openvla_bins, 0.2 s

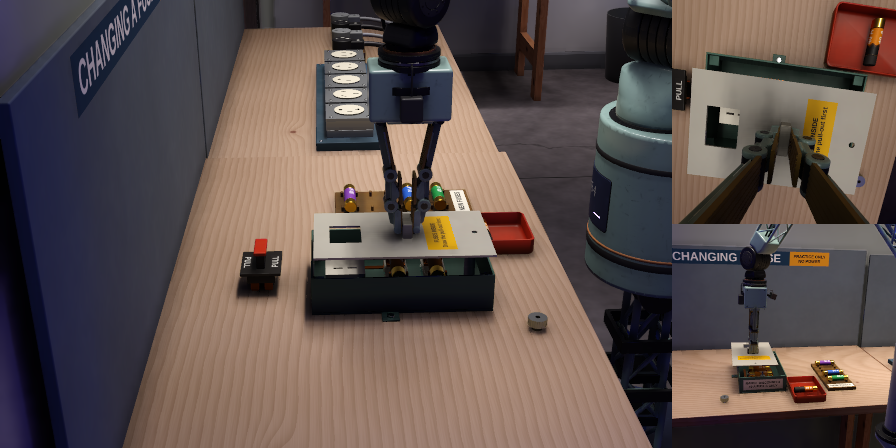R 109 -12 1464, 2 91 41, 100 -2 1, 14. Camera 756, -2 -90 -43

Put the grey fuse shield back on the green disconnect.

128 128 145 128 128 128 0
